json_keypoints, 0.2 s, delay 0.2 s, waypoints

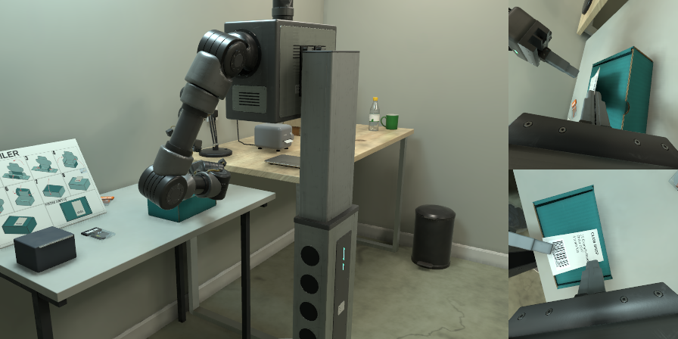R 504 -23 141, -2 26 -97, 100 6 0, 0. L 417 25 120, 82 -44 -37, -42 -2 -91, 0. Base. Camera -691 1194 568, 56 -79 -25, -82 -58 0
{"right": {"points": [505.5, -54.4, 257.1, 493.6, -23.8, 141.2, 513.5, -22.7, 141.2]}, "left": {"points": [318.6, 77.2, 164.1, 412.7, 24.5, 110.5, 421.2, 24.9, 128.8]}, "base": [0.0, 0.0, 0.000]}

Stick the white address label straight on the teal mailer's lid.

{"right": {"points": [505.0, -21.2, 203.1, 494.0, 9.7, 87.2, 514.0, 10.7, 87.3]}, "left": {"points": [313.7, 77.3, 147.5, 407.7, 24.5, 93.9, 416.2, 24.9, 112.2]}, "base": [-0.2, 0.0, 0.000]}
